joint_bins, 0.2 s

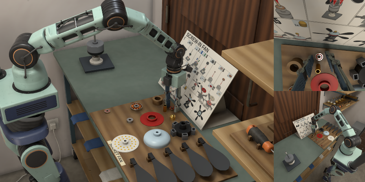R joints 30 63 25 77 -31 47 -11, 602 -152 32, 0 0 -100, 26 -97 0, 42. Torso joints 437. Base. Camera -299 -1432 1122, 41 73 -54, 87 -49 -1

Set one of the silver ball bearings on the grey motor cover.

128 128 128 128 128 128 128 4 128 128 128 128
